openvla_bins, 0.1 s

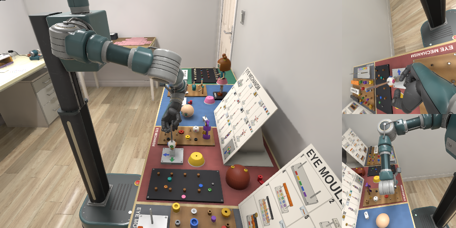R 12 64 898, 28 66 -70, -66 66 36, 12, tips 18 28 106, 18 66 108, 6 43 74, -10 41 66, -22 39 60. Base. Camera 615, -4 -85 -52

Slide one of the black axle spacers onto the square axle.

128 126 129 133 115 130 31 128 128 128 128 128 128 128 128 128 128 128 128 128 128 128 128 128 128
